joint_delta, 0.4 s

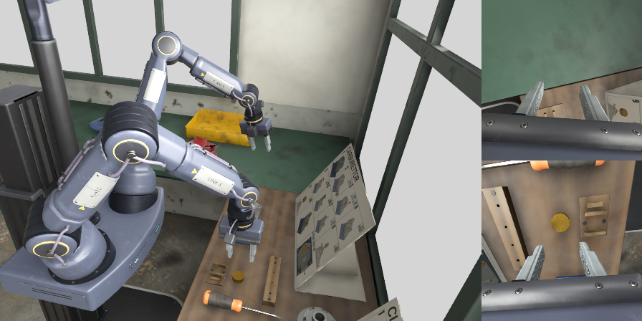R joints -24 44 -1 96 -23 47 -48, 468 -26 66, 4 5 -100, -100 4 -4, 52. L joints 47 14 26 100 143 -47 -108, 445 453 158, 25 16 -95, 94 -26 20, 54. Torso joints 455. Base. Camera 564 -691 757, -14 85 -50, 98 20 5

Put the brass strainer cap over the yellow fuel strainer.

R535520502500473508424500 B500500500
